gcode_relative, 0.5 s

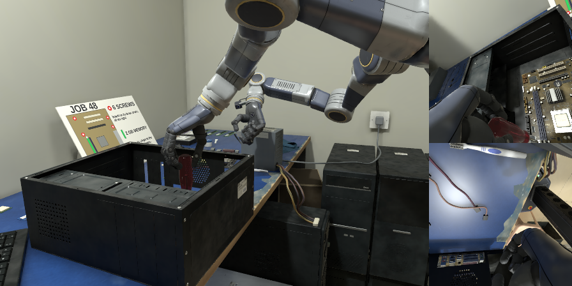R 479 -353 172, 50 84 -24, -52 6 -85, 8, tips 18 31 106, 18 63 108, 7 44 74, -10 40 66, -21 39 59. L 551 21 186, 1 2 -100, -99 -17 -1, 22, tips 16 -30 124, 22 -65 124, 4 -68 125, -12 -59 121, -28 -65 109. Base. Camera 341 743 411, 19 -95 -24, -98 -19 -2

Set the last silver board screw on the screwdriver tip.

T1 G91 G1 X0.0 Y0.0 Z0.0 A0.0 B0.0 C0.0 S8.3
T2 G91 G1 X-2.1 Y1.2 Z-0.6 A0.1 B0.6 C-42.4 S6.7
